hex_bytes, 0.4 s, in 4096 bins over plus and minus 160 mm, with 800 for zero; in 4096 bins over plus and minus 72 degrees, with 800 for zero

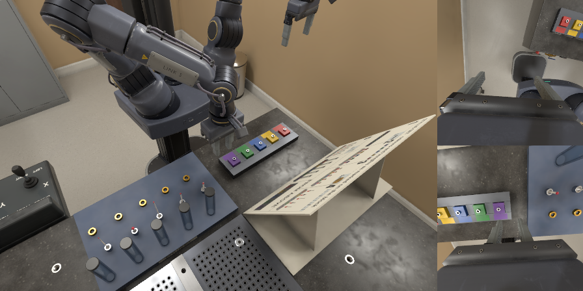R 9 574 473, 0 100 0, -82 0 -58, 33. L 264 425 848, 0 100 0, -74 0 -67, 110. Base. Camera 664, 0 77 64, 100 0 0

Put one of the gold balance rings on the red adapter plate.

78CCBB8CB800800800B38800800800800800800000800800800
